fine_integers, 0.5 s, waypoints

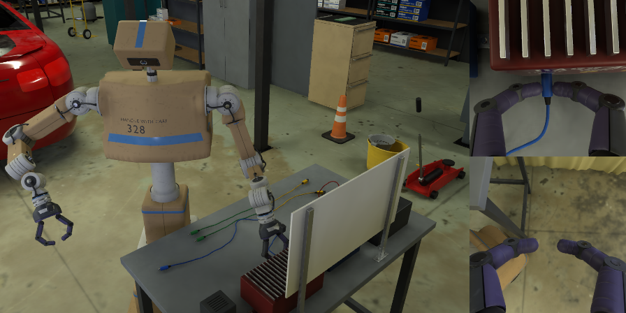R 382 -311 101, 47 39 -79, 64 -77 0, 22, tips 0 -19 130, 0 19 131. L 397 464 36, 37 30 -88, 64 -77 0, 11, tips 0 13 130, 0 -14 131. Base. Camera 1506 316 1054, -88 -1 -48, 0 100 -1
38191,-31091,10112,-26116,-9498,-8944,2157,0,-1930,12997,0,1886,13069,39655,46414,3569,-27249,-9842,-6899,1057,0,1325,12981,0,-1393,13136,0,0,0

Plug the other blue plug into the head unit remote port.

38197,-31131,10102,-26105,-9489,-8944,2160,0,-1944,12984,0,1890,13009,38655,39366,7998,-28176,-8450,-8297,2233,0,2025,12981,0,-1863,13088,2,1,1
